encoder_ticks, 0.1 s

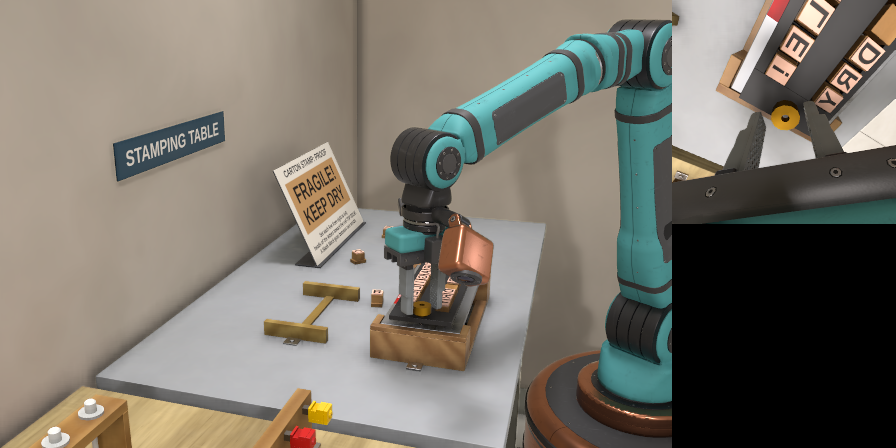R joints -38 9 99 0 71 -80, 599 417 91, 1 2 -100, -89 -46 -2, 42. Camera 715 1428 527, 1 -96 -29, -100 -1 -1
1620,2149,3171,2053,2856,1136,42

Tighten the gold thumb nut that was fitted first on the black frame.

1620,2148,3173,2053,2855,1136,42
